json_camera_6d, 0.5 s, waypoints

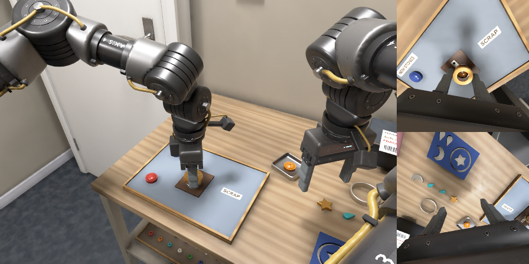R 249 94 563, 4 79 61, -97 17 -15, 80. L -13 102 685, 4 79 62, 5 61 -79, 44. Camera 546, -4 -79 -61
{"right": {"position": [0.249, 0.094, 0.563], "rotation": [0.225, 0.590, -0.775, -0.973, 0.170, -0.153], "gripper": 0.080}, "left": {"position": [-0.013, 0.102, 0.685], "rotation": [0.998, -0.060, 0.014, 0.048, 0.614, -0.788], "gripper": 0.044}}

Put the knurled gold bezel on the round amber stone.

{"right": {"position": [0.249, 0.094, 0.563], "rotation": [0.225, 0.590, -0.775, -0.974, 0.170, -0.152], "gripper": 0.080}, "left": {"position": [-0.012, 0.104, 0.688], "rotation": [0.998, -0.061, 0.014, 0.049, 0.614, -0.787], "gripper": 0.034}}
